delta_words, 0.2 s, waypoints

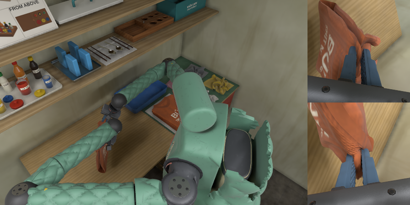R -309 1095 937, -53 85 2, -85 -53 3, 11. L -312 1095 749, -52 86 3, -86 -52 3, 9. Base. Camera 1440, 0 71 71, 100 0 0

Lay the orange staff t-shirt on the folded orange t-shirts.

R right 3 away 3 tipaway 0 close 4 L right 3 up 1 away 3 tipaway 0 close 3 B472476450
